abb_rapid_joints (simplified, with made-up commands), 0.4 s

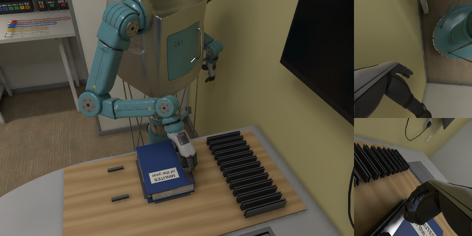R joints -8 28 -11 127 -1 -79 45, 376 -291 841, 0 0 -100, 94 -35 0, 26, tips 13 25 124, 24 67 125, 7 66 125. L joints -47 16 0 134 -4 -100 17, 15 319 785, -80 14 -59, -60 -29 75, 96, tips 15 12 123, 21 -106 124, 4 -106 125. Torso joints 355. Base. Camera 728 -795 1592, -47 59 -66, 77 63 2
T_ROB_R: MoveAbsJ [-7.7,28.2,-11.2,126.8,-1.3,-79.3,45.2], v10, fine, tool0;
T_ROB_R: g_MoveTo 26.1;
T_ROB_R: Set_thumb [13.4,25.3,124.2];
T_ROB_R: Set_index [23.7,66.6,124.9];
T_ROB_R: Set_middle [6.7,66.2,124.5];
T_ROB_L: MoveAbsJ [-47.2,15.5,0.2,134.2,-3.8,-100.2,17.4], v10, fine, tool0;
T_ROB_L: g_MoveTo 96.0;
T_ROB_L: Set_thumb [15.2,12.0,123.1];
T_ROB_L: Set_index [21.2,-105.7,124.2];
T_ROB_L: Set_middle [4.1,-106.2,125.3];
Set_torso [355.2];
Set_base [0.0,0.0,0.0];

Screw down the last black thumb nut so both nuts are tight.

T_ROB_R: MoveAbsJ [-5.2,56.0,-16.2,119.5,43.5,-48.9,6.5], v300, fine, tool0;
T_ROB_R: g_MoveTo 26.8;
T_ROB_R: Set_thumb [14.2,25.3,124.2];
T_ROB_R: Set_index [23.7,67.5,124.9];
T_ROB_R: Set_middle [6.7,66.8,124.5];
Set_base [-0.1,0.0,0.0];
